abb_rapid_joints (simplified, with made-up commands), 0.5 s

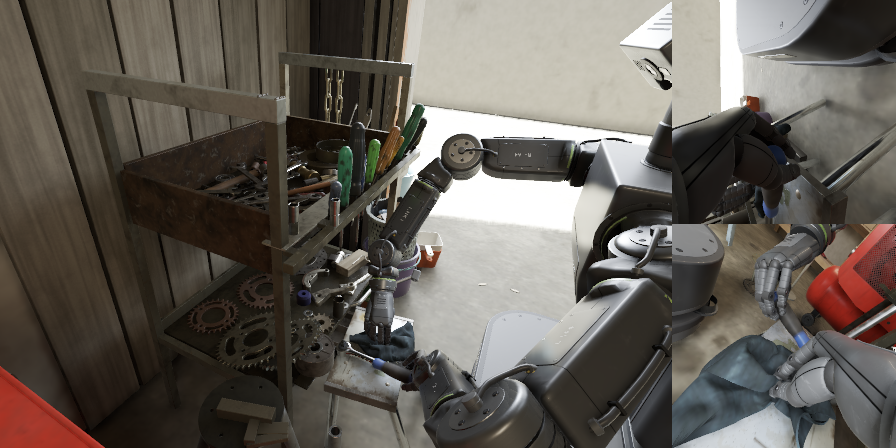R joints 90 -3 -145 72 8 30 76, 430 78 253, -10 3 -99, -26 96 6, 0, tips 13 33 105, 18 43 106, 5 42 105, -11 38 102, -24 40 92. L joints 70 67 -125 125 14 -14 -15, 342 169 253, 57 -6 -82, 27 96 12, 6, tips 13 -29 104, 17 -47 105, 3 -47 106, -10 -54 103, -23 -52 92. Torso joints 206. Camera 256 725 921, 39 -79 -48, -89 -46 4
T_ROB_R: MoveAbsJ [90.1,-2.9,-144.8,72.3,7.6,29.8,75.9], v10, fine, tool0;
T_ROB_R: g_MoveTo 0.0;
T_ROB_R: Set_thumb [12.8,33.3,104.9];
T_ROB_R: Set_index [18.2,43.5,105.9];
T_ROB_R: Set_middle [4.5,41.6,104.7];
T_ROB_R: Set_ring [-10.5,38.0,101.9];
T_ROB_R: Set_little [-23.6,39.9,91.9];
T_ROB_L: MoveAbsJ [69.6,66.7,-124.5,125.0,13.7,-14.1,-15.2], v10, fine, tool0;
T_ROB_L: g_MoveTo 6.1;
T_ROB_L: Set_thumb [13.0,-28.5,104.4];
T_ROB_L: Set_index [17.3,-47.1,105.1];
T_ROB_L: Set_middle [3.3,-47.4,105.5];
T_ROB_L: Set_ring [-10.5,-53.6,102.7];
T_ROB_L: Set_little [-23.4,-51.9,91.8];
Set_torso [205.7];

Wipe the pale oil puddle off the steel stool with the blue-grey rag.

T_ROB_R: MoveAbsJ [86.7,-6.4,-140.5,69.0,-1.7,31.9,82.2], v80, fine, tool0;
T_ROB_R: Set_thumb [17.7,68.3,84.4];
T_ROB_R: Set_index [16.0,23.3,95.5];
T_ROB_R: Set_middle [4.3,33.4,100.4];
T_ROB_R: Set_ring [-10.5,38.1,102.0];
T_ROB_R: Set_little [-23.5,40.2,91.9];
T_ROB_L: MoveAbsJ [69.7,66.7,-124.6,125.0,13.7,-14.1,-15.2], v10, fine, tool0;
T_ROB_L: g_MoveTo 5.1;
T_ROB_L: Set_thumb [12.8,-28.9,104.2];
T_ROB_L: Set_index [17.3,-47.0,105.1];
T_ROB_L: Set_ring [-10.4,-52.3,102.3];
T_ROB_L: Set_little [-23.3,-51.2,91.8];
